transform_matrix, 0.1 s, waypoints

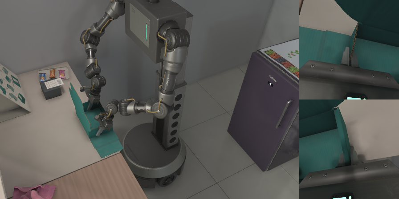R 440 -124 27, 43 -1 -91, -2 -100 0, 10. L 472 106 25, 53 -1 -85, -3 -100 0, 2. Base. Camera 854 1274 1457, -39 -61 -69, -86 51 3
right matrix: 0.905 -0.019 0.425 0.440 -0.018 -1.000 -0.007 -0.124 0.425 -0.001 -0.905 0.027; gripper: 0.010
left matrix: 0.849 -0.028 0.528 0.472 -0.025 -1.000 -0.014 0.106 0.528 -0.001 -0.849 0.025; gripper: 0.002
base: 0.000 0.000 0.000

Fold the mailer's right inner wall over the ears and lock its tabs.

right matrix: 0.907 -0.024 0.421 0.441 -0.025 -1.000 -0.003 -0.123 0.421 -0.008 -0.907 0.010; gripper: 0.009
left matrix: 0.845 -0.037 0.533 0.472 -0.031 -0.999 -0.020 0.104 0.533 0.001 -0.846 0.020; gripper: 0.001
